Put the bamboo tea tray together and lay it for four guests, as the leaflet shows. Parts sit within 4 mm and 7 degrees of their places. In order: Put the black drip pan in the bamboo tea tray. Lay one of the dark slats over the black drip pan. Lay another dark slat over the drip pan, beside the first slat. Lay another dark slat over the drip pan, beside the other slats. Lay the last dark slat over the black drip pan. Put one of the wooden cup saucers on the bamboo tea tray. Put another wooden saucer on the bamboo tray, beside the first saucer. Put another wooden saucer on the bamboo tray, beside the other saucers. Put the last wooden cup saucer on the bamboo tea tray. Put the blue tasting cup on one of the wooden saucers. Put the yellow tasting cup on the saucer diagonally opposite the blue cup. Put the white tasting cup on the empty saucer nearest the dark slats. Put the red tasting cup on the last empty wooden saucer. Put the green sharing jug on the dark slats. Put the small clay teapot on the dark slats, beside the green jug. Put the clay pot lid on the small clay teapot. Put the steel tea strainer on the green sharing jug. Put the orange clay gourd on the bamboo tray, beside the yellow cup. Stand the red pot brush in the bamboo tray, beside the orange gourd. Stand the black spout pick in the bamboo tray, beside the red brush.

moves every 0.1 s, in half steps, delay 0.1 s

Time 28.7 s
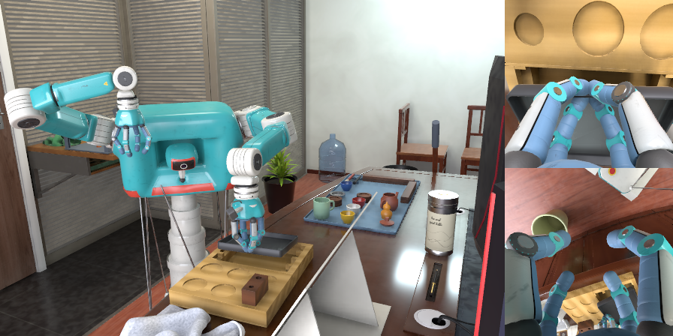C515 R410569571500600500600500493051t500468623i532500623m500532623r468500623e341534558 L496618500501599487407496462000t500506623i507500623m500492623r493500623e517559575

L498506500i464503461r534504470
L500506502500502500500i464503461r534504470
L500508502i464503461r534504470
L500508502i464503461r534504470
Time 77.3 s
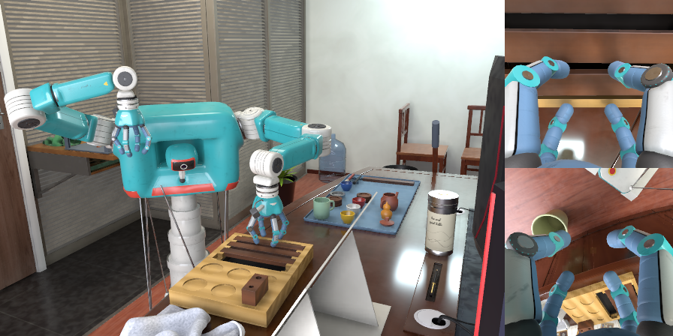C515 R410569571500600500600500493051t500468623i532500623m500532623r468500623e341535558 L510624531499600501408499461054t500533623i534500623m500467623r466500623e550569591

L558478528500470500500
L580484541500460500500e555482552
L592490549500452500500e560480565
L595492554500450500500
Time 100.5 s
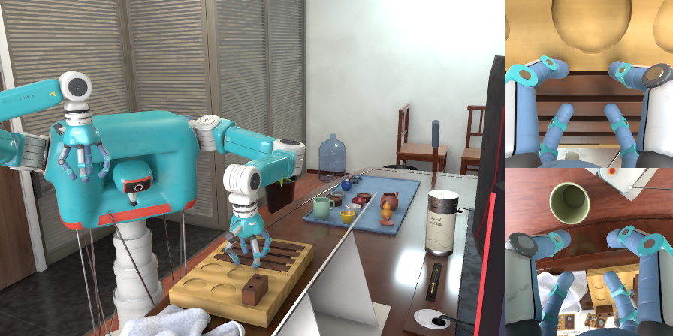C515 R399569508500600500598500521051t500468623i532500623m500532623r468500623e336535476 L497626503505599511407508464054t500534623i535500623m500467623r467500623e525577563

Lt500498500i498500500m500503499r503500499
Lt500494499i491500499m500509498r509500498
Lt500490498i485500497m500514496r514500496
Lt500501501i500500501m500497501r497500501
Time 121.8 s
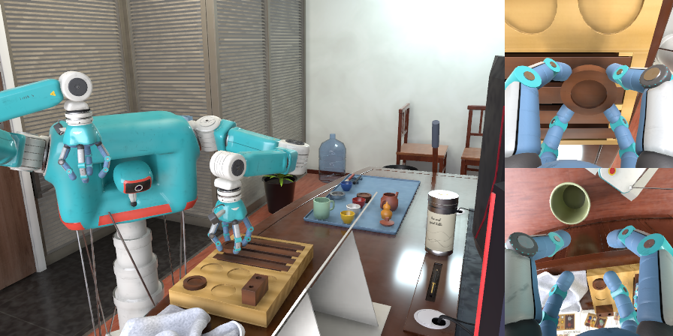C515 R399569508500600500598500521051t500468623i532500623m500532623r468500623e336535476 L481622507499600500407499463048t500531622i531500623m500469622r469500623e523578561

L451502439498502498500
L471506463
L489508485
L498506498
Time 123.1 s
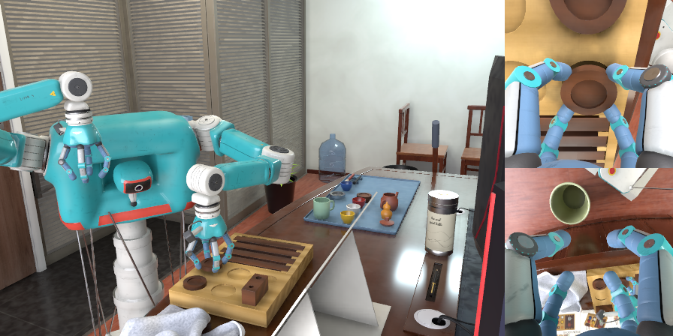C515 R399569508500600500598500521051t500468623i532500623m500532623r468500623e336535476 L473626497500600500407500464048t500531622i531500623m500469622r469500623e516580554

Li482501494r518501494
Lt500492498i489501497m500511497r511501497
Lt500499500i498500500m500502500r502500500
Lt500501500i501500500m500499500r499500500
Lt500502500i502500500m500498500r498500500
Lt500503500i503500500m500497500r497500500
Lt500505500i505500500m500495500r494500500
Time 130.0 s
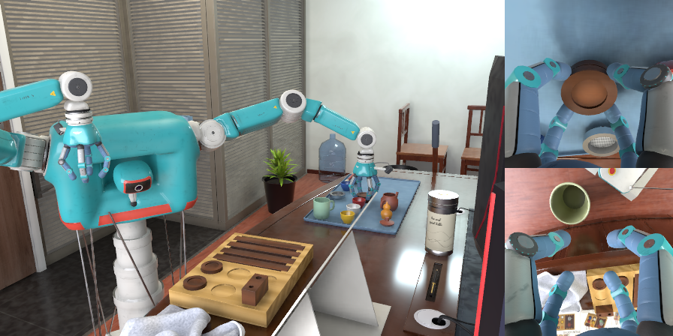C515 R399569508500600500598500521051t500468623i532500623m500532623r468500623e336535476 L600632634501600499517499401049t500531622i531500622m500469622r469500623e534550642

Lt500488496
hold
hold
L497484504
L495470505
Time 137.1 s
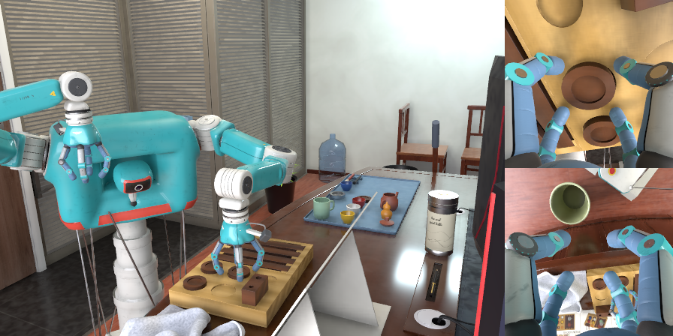C515 R399569507500600500598500521051t500468623i532500623m500532623r468500623e336535476 L490624489500600500511500401066t500540623i539500623m500460623r458500624e518579555

L531464541t500492499i490500499m500511498r511500498
L546476564t500500499i501500500m500500499r502500500
L560486579500498500500t500503500i503500500m500497500
L564492586
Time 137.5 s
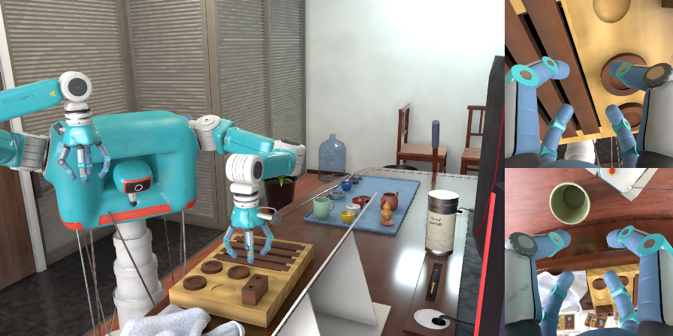C515 R399569507500600500598500521051t500468623i532500623m500532623r468500623e336535476 L500619502501600500512499401060t500537623i536500623m500464622r463500623e528577567

L566492589m500497501r498500500
L566494589502498502500
L566494589
L566494589
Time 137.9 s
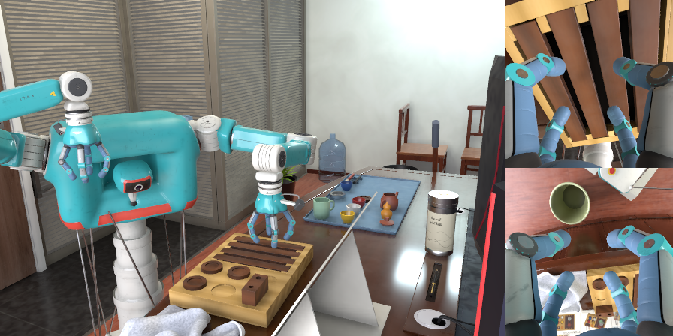C515 R399569508500600500598500521051t500468623i532500623m500532623r468500623e336535476 L515618521500600500513500401065t500539623i538500623m500461623r462500623e538574588

L564494588500500500500
L564494588
L566492587500498500500
L566492587
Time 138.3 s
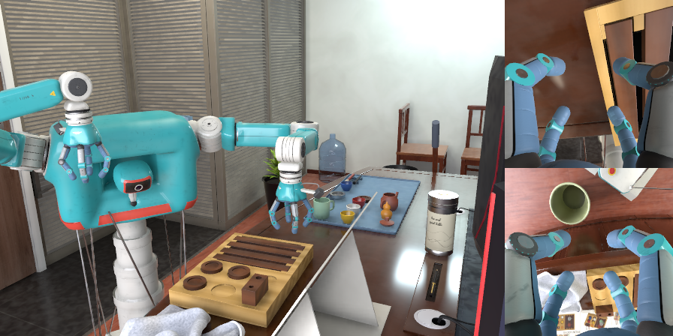C515 R399569508500600500598500521051t500468623i532500623m500532623r468500623e336535476 L529618540500600500514500401065t500539623i538500623m500461623r461500623e542567611

L566494589
L566494589
L566494589500498500500
L566494589
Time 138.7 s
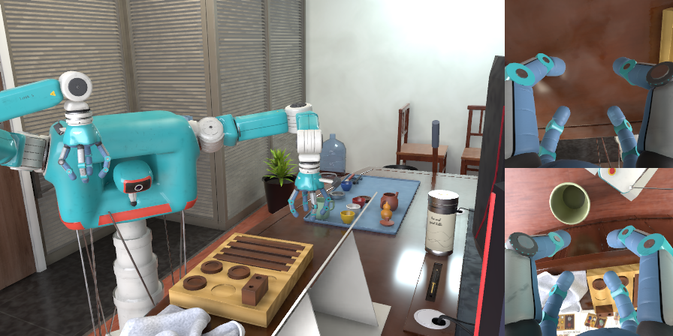C515 R399569508500600500598500521051t500468623i532500623m500532623r468500623e336535476 L544617560500600500514500401065t500539623i538500623m500461623r461500623e538554631

L566494589
L566494589
L565496591
L563496590500498500500
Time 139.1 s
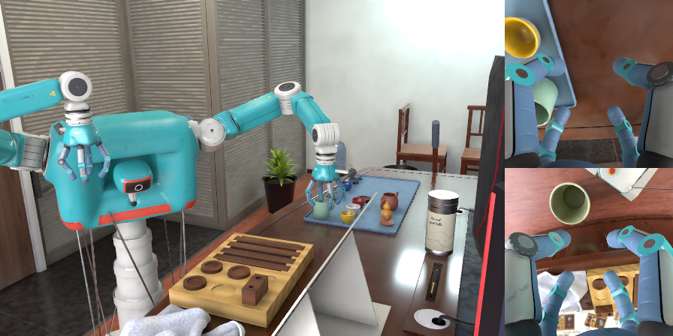C515 R399569508500600500598500521051t500468623i532500623m500532623r468500623e336535476 L558616579500600500515500401065t500539623i538500623m500461623r461500623e530539641

L564498588
L566498589
L566498589
L564500588502500500500
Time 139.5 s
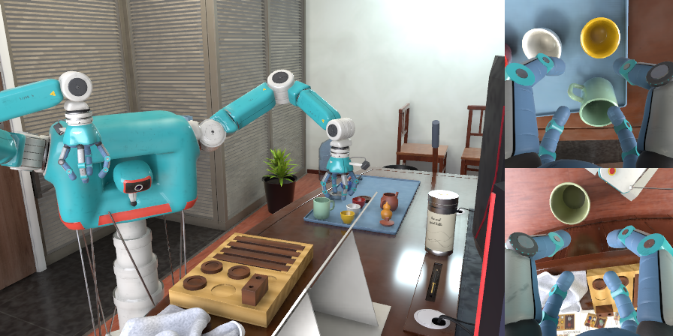C515 R399569508500600500598500521051t500468623i532500623m500532623r468500623e336535476 L573616598500600500516499401065t500539623i538500623m500461623r461500623e526532644

L564502588
L564510588500498500500
L562516588
L562520586
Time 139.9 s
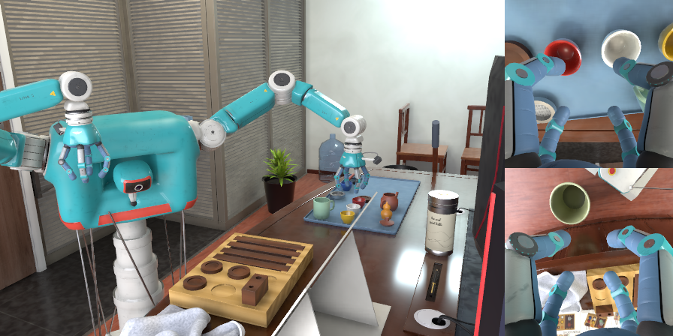C515 R399569508500600500598500521051t500468623i532500623m500532623r468500623e336535476 L587618617500600500517500401065t500539623i538500623m500461623r461500623e527535644

L561524584
L553528572
L540526557
L524522533
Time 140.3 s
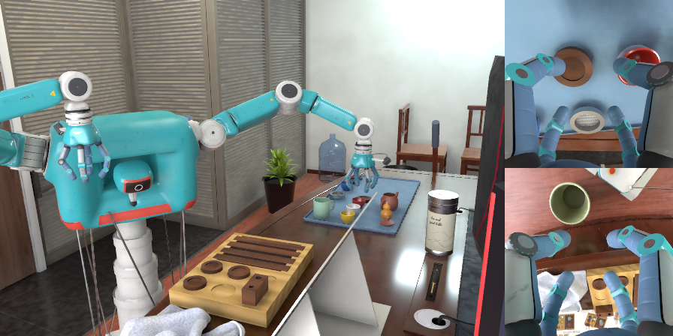C515 R399569508500600500598500521051t500468623i532500623m500532623r468500623e336535476 L599624633500600499517499401065t500539623i538500623m500461623r461500623e532545643

L509518514
L502510502
hold
hold
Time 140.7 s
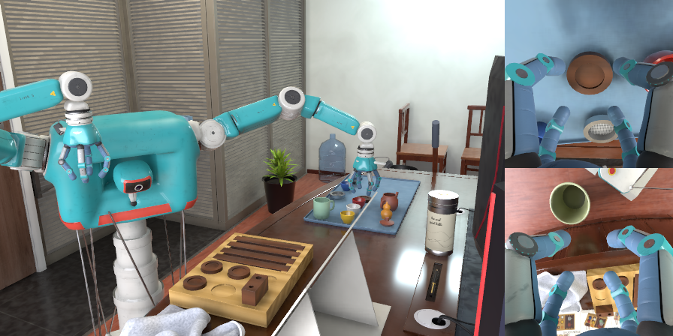C515 R399569508500600500598500521051t500468623i532500623m500532623r468500623e336535476 L600627634500600500517500401065t500539623i538500623m500461623r461500623e533547642

hold
L500508500
L500518500
L500528500
L500528500
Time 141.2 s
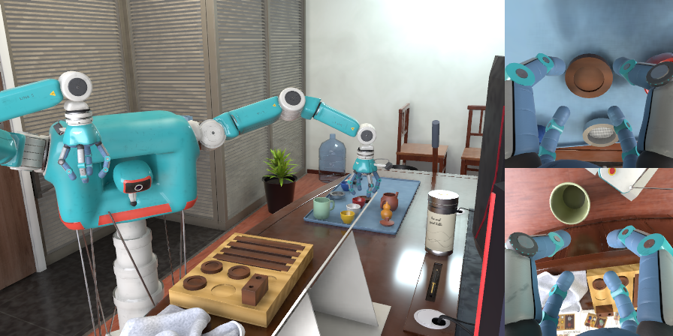C515 R399569508500600500598500521051t500468623i532500623m500532623r468500623e336535476 L600629634500600500517500401065t500539623i538500623m500461623r461500623e533549642

L500524500
L500516500
L500506502
L500500502
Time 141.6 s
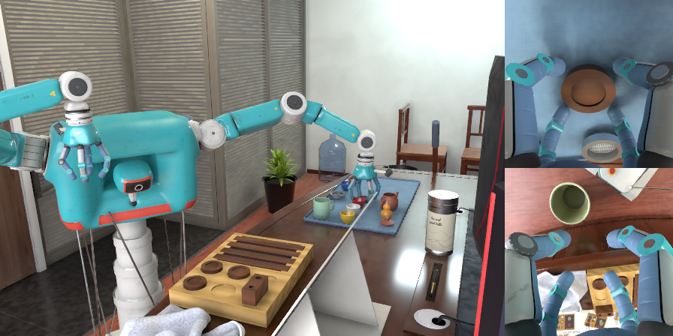C515 R399569508500600500598500521051t500468623i532500623m500532623r468500623e336535476 L600635634500600500517500401065t500539623i538500623m500461623r461500623e535552641

hold
hold
Lt500496500i496500500m500504500r504500500
Lt500488500i489500500m500512500r512500500
Li489500500m500512500r512500500
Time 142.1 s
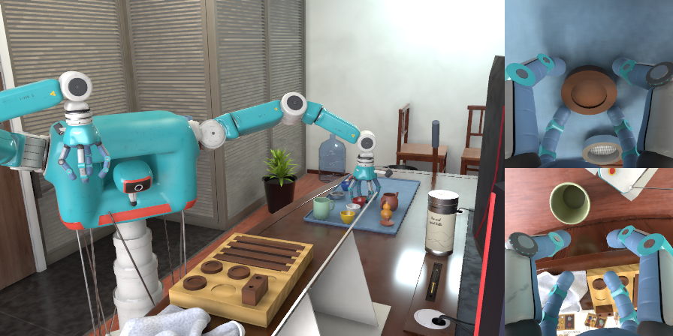C515 R399569508500600500598500521051t500468623i532500623m500532623r468500623e336535476 L600635634500600500517500401057t500535623i535500623m500464623r465500623e535552641

Lt500499500i498500500m500503499r503500499
Lt500496498i492500497m500509497r508500497
Lt500490496i484500494m500516494r516500494
Lt500486495i480500493m500520493r520500493
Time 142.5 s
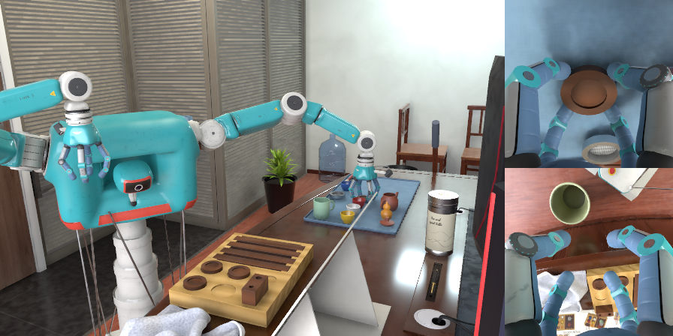C515 R399569508500600500598500521051t500468623i532500623m500532623r468500623e336535476 L600635634500600500517500401049t500531622i531500622m500469623r469500623e535552641

hold
Lt500488496
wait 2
L497484504
L496468507
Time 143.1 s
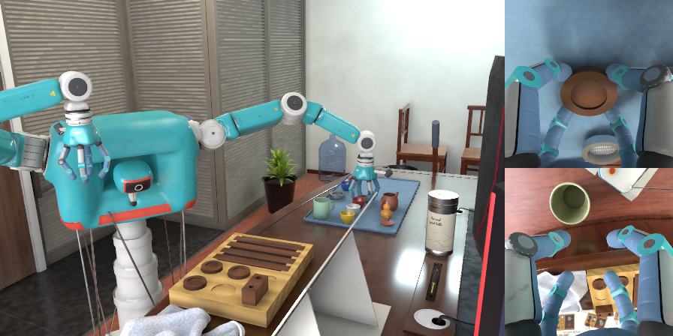C515 R399569508500600500598500521051t500468623i532500623m500532623r468500623e336535476 L600634634500600500517500401048t500531622i531500622m500469622r469500623e534551642

L492446498
L485434483500498502500
L466444454
L449462427
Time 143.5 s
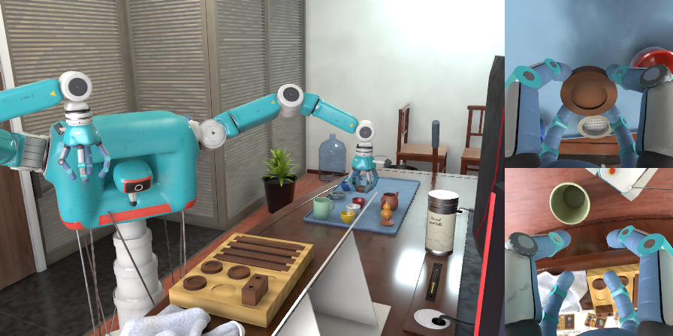C515 R399569508500600500598500521051t500468623i532500623m500532623r468500623e336535476 L596623630499600500518500402048t500531622i531500622m500469622r469500623e531542643

L440472414
L438474414e480468508
L438478412500498500500e486480507
L438482412
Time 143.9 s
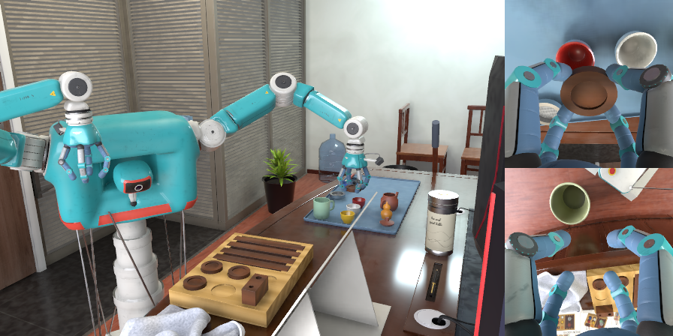C515 R399569508500600500598500521051t500468623i532500623m500532623r468500623e336535476 L584618613500600500518500402048t500531622i531500622m500469622r469500623e527535644

L436488412
L436494412
L436498412500498500500
L436498412
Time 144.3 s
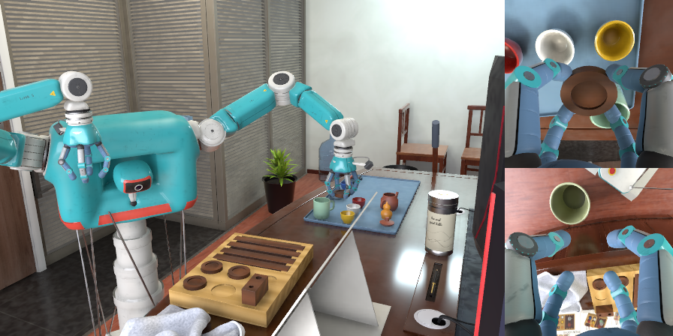C515 R399569508500600500598500521051t500468623i532500623m500532623r468500623e336535476 L570616594500600501518501402048t500531622i531500622m500469622r469500623e527534644

L437498410498498502500
L437498410498498502500
L436498412
L436498412500498500500
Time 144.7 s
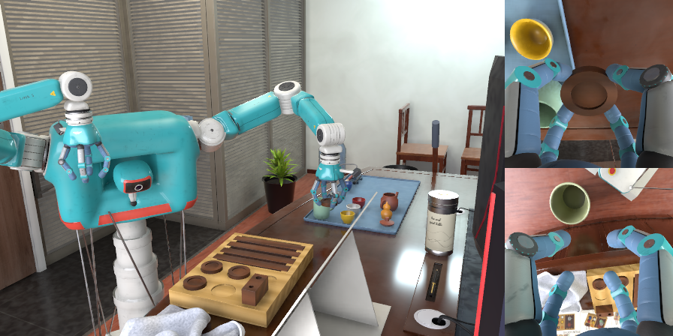C515 R399569508500600500598500521051t500468623i532500623m500532623r468500623e336535476 L554616571499600500520500402048t500531622i531500622m500469622r469500623e534545638

L436498412
L435498409
L436498412
L434498411500498500500
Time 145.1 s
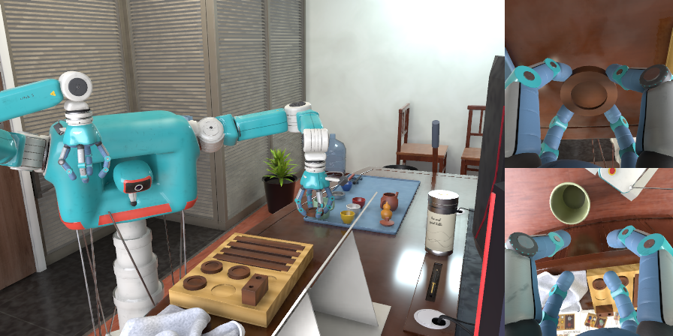C515 R399569508500600500598500521051t500468623i532500623m500532623r468500623e336534476 L542617554499600500520500402048t500531622i531500622m500469622r469500623e540557628

L434500411
L434498411
L436498412
L436498414
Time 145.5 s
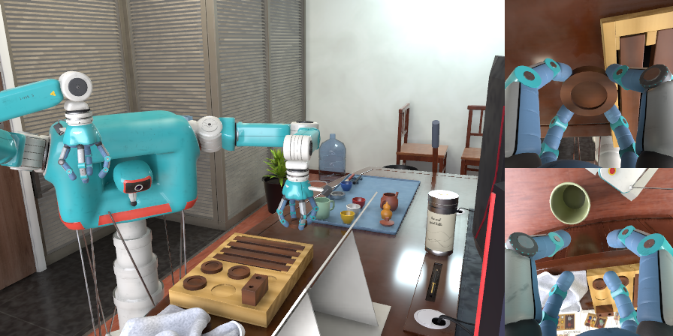C515 R399569508500600500598500521051t500468623i532500623m500532623r468500623e336534476 L526617532499600500521500402048t500531622i531500622m500469622r469500623e541572602

L434498413498498500500i482501494m500518494r519501494
L434498411i482501494r519501494
L436498414i482501494r519501494
L436498414500500500500i482501494r519501493
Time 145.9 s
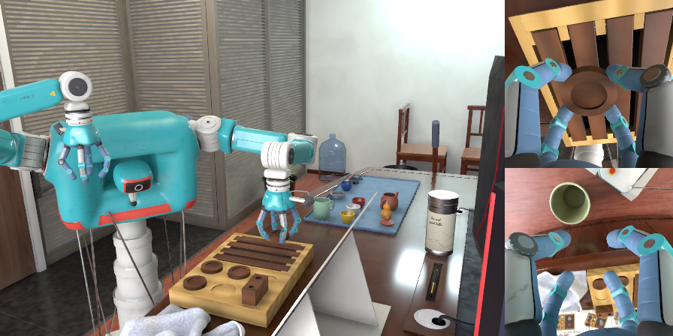C515 R399569508500600500598500521051t500468623i532500623m500532623r468500623e336534476 L512617512499600500522500403048t500531622i531500622m500469622r469500623e535576580

L436498414500498498500i482501494r519501493
L434498413i482501494r519502493
L434498413i482502494r519502493
L436500414i482502494r519502493
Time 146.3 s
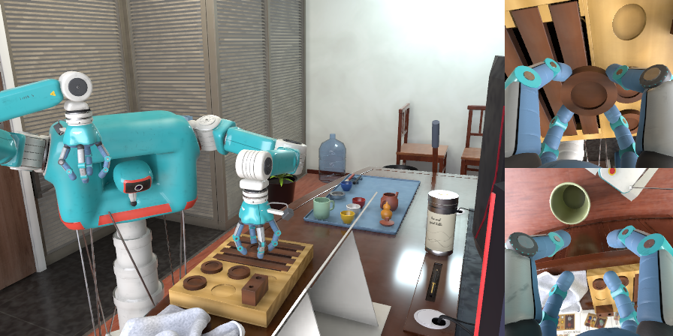C515 R399569507500600500598500521051t500468623i532500623m500532623r468500623e336534476 L498618493500600500523500403048t500531622i531500622m500469622r469500623e522576559

L436504414i482502494r519502494
L437508416498498500500i482502494r519502494
L447514430i482502494r519502493
L460518447i482502494r519502493
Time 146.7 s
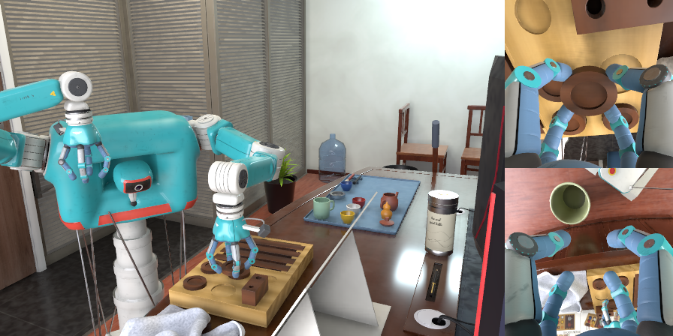C515 R399569507500600500598500521051t500468623i532500623m500532623r468500623e336534476 L485620475499600500524500403048t500531622i531500622m500469622r469500623e504574544

L478520469i482502494r519502493
L492516490i482502494r519502493
L500510500i482502494r519502493
Li482502494r519502493
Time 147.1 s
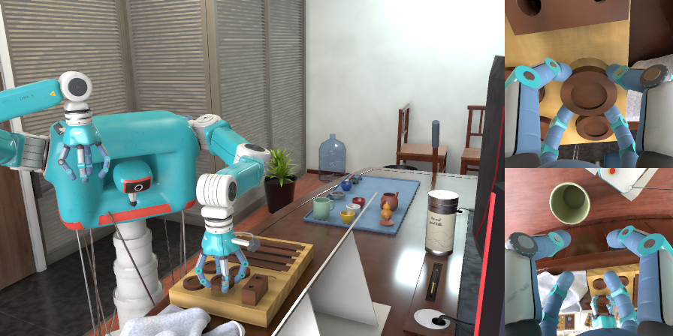C515 R399569508500600500598500521051t500468623i532500623m500532623r468500623e336534476 L482624470499600500524500403048t500531622i531500622m500469622r469500623e498575541

Li482502494r519502493
Li482502494r519502493
Li482502493r519502493
L500500502i482502493r519502493
L500506502i482502494r519502493
L500508502i482502494r519502493
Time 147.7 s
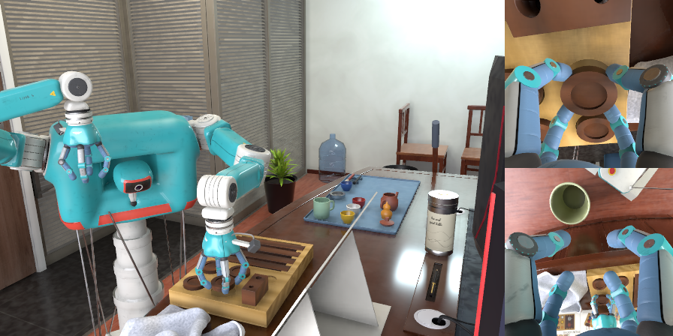C515 R399569508500600500598500521051t500468623i532500623m500532623r468500623e336535476 L482625470499600500524500403048t500531622i531500622m500469622r469500623e498575541

L500508502i482502494r519502493
L500504502i482502494r519502493
Li482502494m500517494r518502494
Lt500494499i491501498m500508498r509501498
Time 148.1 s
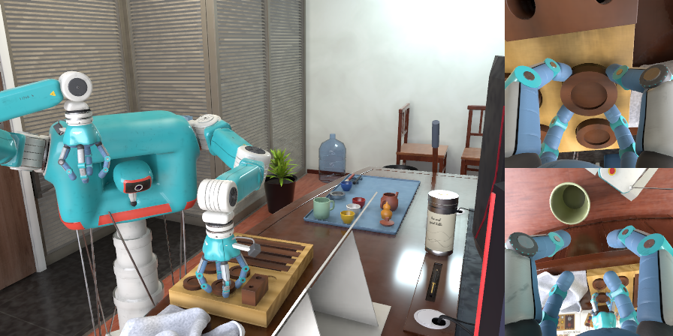C515 R399569507500600500598500521051t500468623i532500623m500532623r468500623e336535476 L482627470499600500524500403048t500531622i531500622m500469622r469500623e498576541

Lt500501500i500500501m500500501r500500501
Lt500502500i501500500m500498500r498500500
Lt500503500i502500500m500497500r497500500
Lt500503499i503500499m500497499r496500499
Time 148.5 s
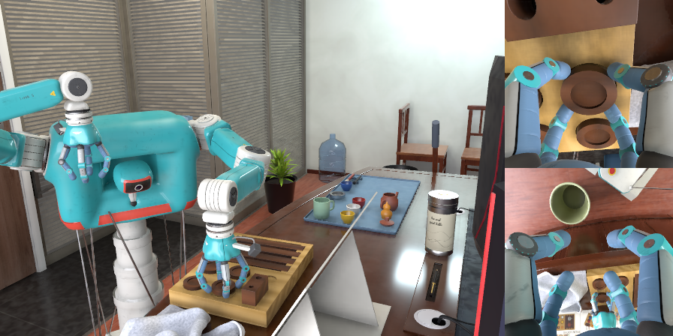C515 R399569508500600500598500521051t500468623i532500623m500532623r468500623e336534476 L482627471499600500524500403052t500533623i533500623m500467623r468500623e498576541

Lt500505500i505500500m500495500r494500500
Li505500500
Lt500503501
Lm500498500
Lr498500500
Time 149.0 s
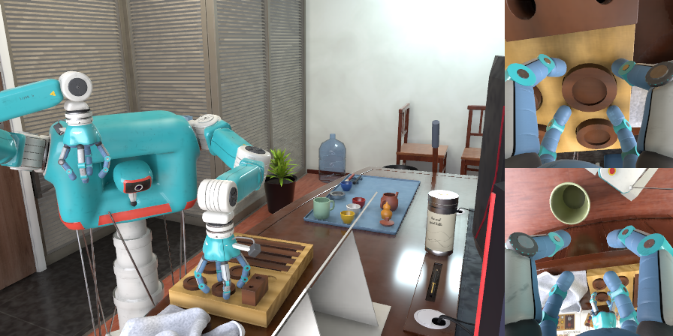C515 R399569508500600500598500521051t500468623i532500623m500532623r468500623e336535476 L482627471499600500524500403063t500538623i538500623m500462623r462500623e498576541

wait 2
L500484502
L500468502t500498500i498500500m500502500r502500500
L508448510t500496499i495500499m500506499r506500499
L520440524t500498500i498500500m500502500r503500500
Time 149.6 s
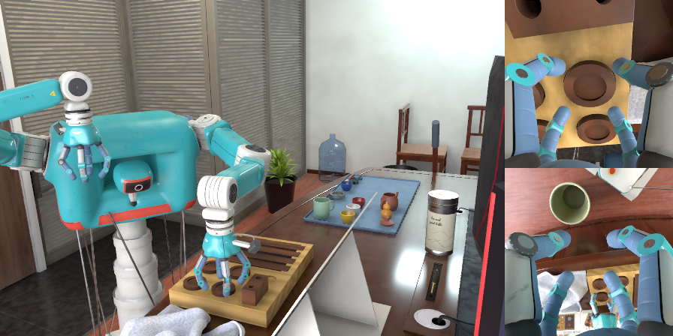C515 R399569507500600500598500521051t500468623i532500623m500532623r468500623e336535476 L482622471500600500524500403062t500538623i537500623m500462623r462500623e500573541

L543452549t500495499i494500499m500507499r507500499
L561470571502498500500t500501501i501500501m500499501r499500501
L571484584
L571490584
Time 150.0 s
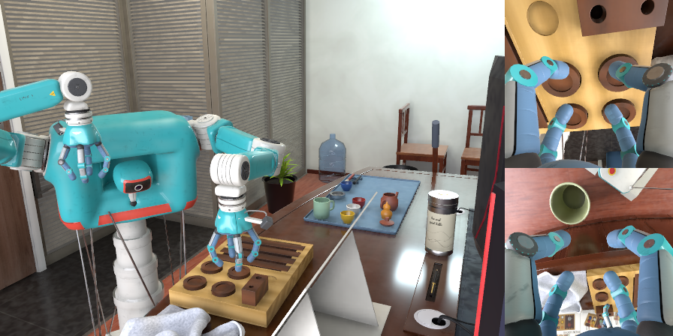C515 R399569508500600500598500521051t500468623i532500623m500532623r468500623e336535476 L493614483500600500525500403055t500535623i534500623m500466623r466500623e516572553

L569496585500500500500t500501500
L569498585m500499500e568492587
L566500587e560486588
L564500588502498500500e551490590
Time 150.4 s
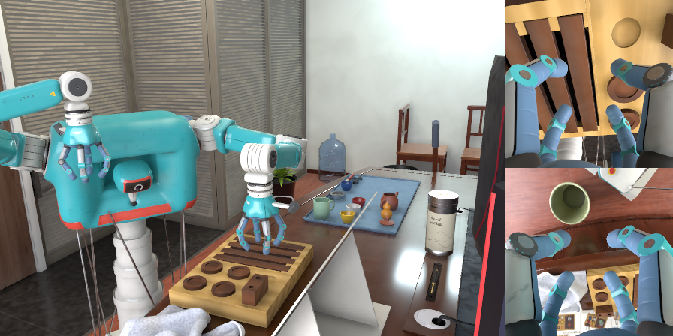C515 R399569508500600500598500521051t500468623i532500623m500532623r468500623e336535476 L508613501500600499525499403059t500536623i536500623m500464623r464500623e531571572

L564500588
L564498588
L561498590
L561500592
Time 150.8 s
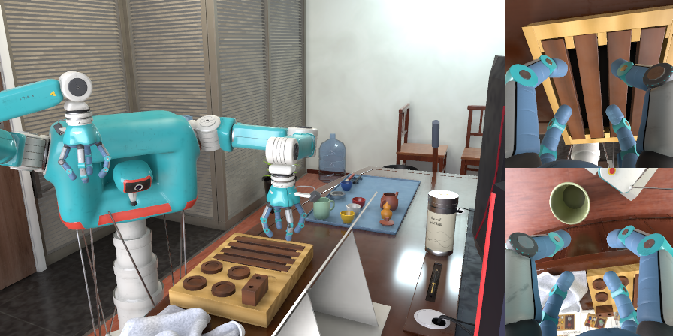C515 R399569508500600500598500521051t500468623i532500623m500532623r468500623e336535476 L521614518500600500526500403060t500536623i536500623m500464623r464500623e538570587

L559500593500498502500
L559500593
L557498593
L554500595
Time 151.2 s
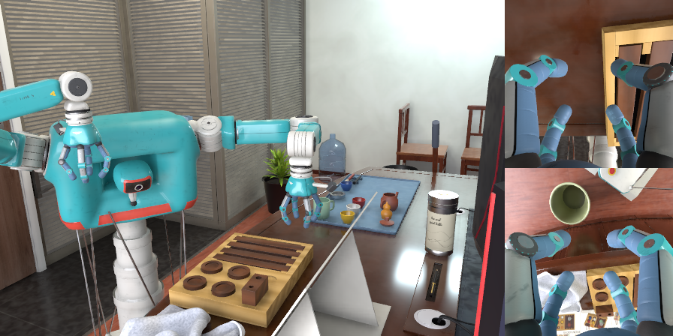C515 R399569508500600500598500521051t500468623i532500623m500532623r468500623e336535476 L535615541500600500527500404060t500536623i536500623m500464623r464500623e542562615

L554500595
L554500597500498500500
L552500598
L550500598
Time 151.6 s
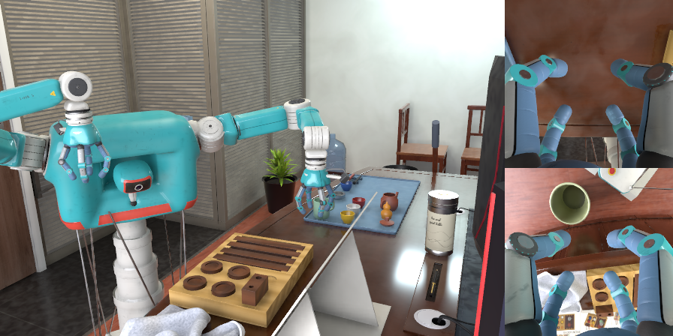C515 R399569508500600500598500521051t500468623i532500623m500532623r468500623e336534476 L547615562500600500527500404060t500536623i536500623m500464623r464500623e536549634

L550498598
L549498600
L547500601500498500500
L545500601
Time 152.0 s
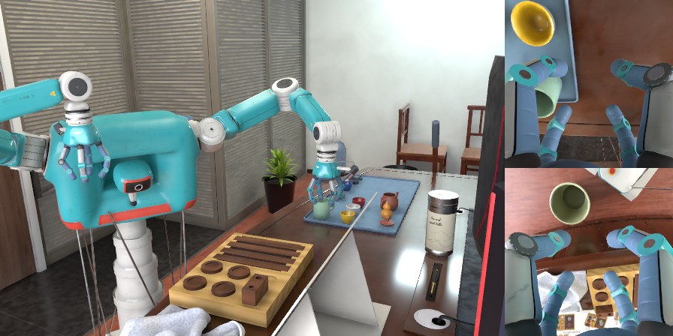C515 R399569508500600500598500521051t500468623i532500623m500532623r468500623e336534476 L558615583500600500528500404060t500536623i536500623m500464623r464500623e527534644

L543500600
L541500602
L541502602
L539506602
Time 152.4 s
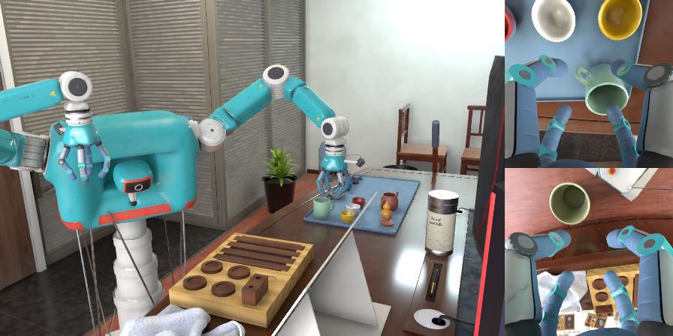C515 R399569508500600500598500521051t500468623i532500623m500532623r468500623e336534476 L568616605500600500528500404060t500536623i536500623m500464623r464500623e520527647

L539510602e491502515
L537510601502498500500e495508515
L534512603
L532512602
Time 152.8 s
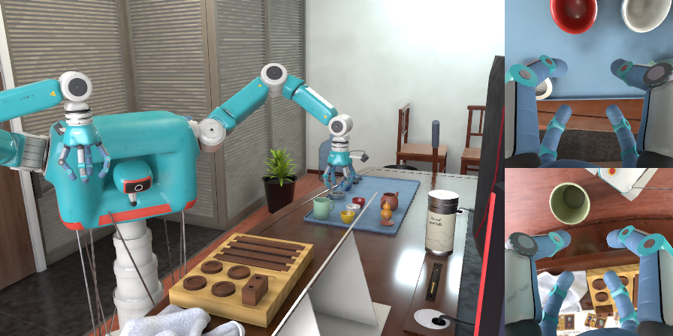C515 R399569508500600500598500521051t500468623i532500623m500532623r468500623e336535476 L576618628500600500530500404060t500536623i536500623m500464623r464500623e519528650

L532512602
L531512600
L527512591
L521510578500500498500
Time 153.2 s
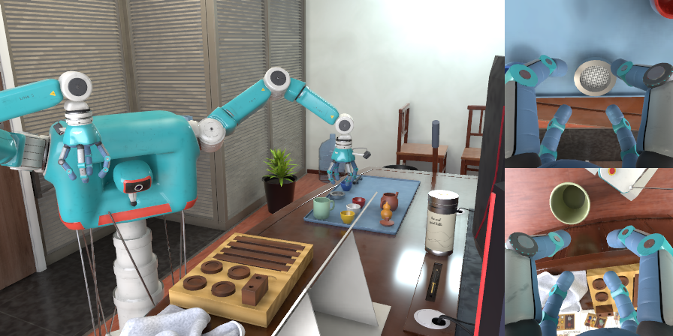C515 R399569508500600500598500521051t500468623i532500623m500532623r468500623e336535476 L583621650500600500530500405060t500536623i536500623m500464623r464500623e522532651

L514504554
L508500530
L504500513
hold
